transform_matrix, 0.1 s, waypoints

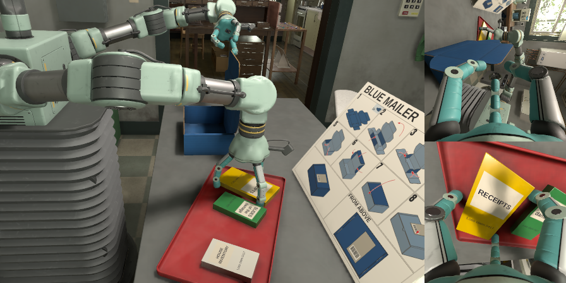R 628 -294 858, 0 0 -100, -66 -75 0, 124, tips 0 -70 147, 61 35 146, -60 35 147. L 630 142 1122, 1 -93 -38, 49 -33 81, 38, tips 0 27 147, 23 -14 146, -23 -13 147. Base. Camera 478 -897 1308, 9 88 -47, 100 -8 4
right matrix: 0.751 -0.661 -0.002 0.628 -0.661 -0.751 0.001 -0.294 -0.003 0.001 -1.000 0.858; gripper: 0.124; thumb: 0.000 -0.070 0.147; index: 0.061 0.035 0.146; middle: -0.060 0.035 0.147
left matrix: 0.871 0.491 0.006 0.630 0.190 -0.326 -0.926 0.142 -0.453 0.808 -0.378 1.122; gripper: 0.038; thumb: 0.000 0.027 0.147; index: 0.023 -0.014 0.146; middle: -0.023 -0.013 0.147
base: 0.000 0.000 0.000

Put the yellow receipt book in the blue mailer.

right matrix: 0.751 -0.661 0.008 0.628 -0.661 -0.751 -0.001 -0.294 0.007 -0.005 -1.000 0.857; gripper: 0.122; thumb: 0.000 -0.068 0.147; index: 0.058 0.034 0.146; middle: -0.059 0.034 0.147
left matrix: 0.874 0.485 0.005 0.631 0.191 -0.335 -0.923 0.142 -0.446 0.808 -0.386 1.121; thumb: 0.000 0.026 0.145; index: 0.024 -0.014 0.146; middle: -0.023 -0.014 0.146
